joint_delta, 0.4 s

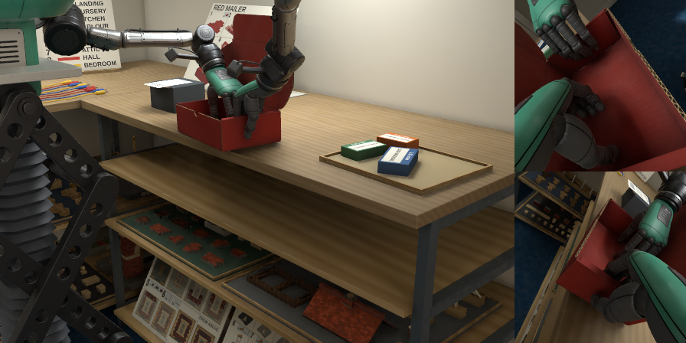R joints 80 46 -115 89 -49 29 108, 444 -110 860, 1 9 -100, 17 98 9, 4, tips 16 44 123, 21 62 125, 4 63 124, -13 64 120, -27 66 109. L joints 41 12 -36 57 67 -77 -78, 504 47 839, 0 -2 -100, 9 100 -2, 53, tips 15 -12 124, 21 -78 125, 4 -81 125, -13 -83 122, -27 -85 109. Torso joints 360. Base. Camera -379 -1084 1205, 62 71 -32, 75 -66 -1

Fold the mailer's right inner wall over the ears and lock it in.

R556460437502450491591496t504530483i499486495m500494498r500499500l500498500 L487552515657500434606506t500501500i501494500m500497500r500500500 B500500500
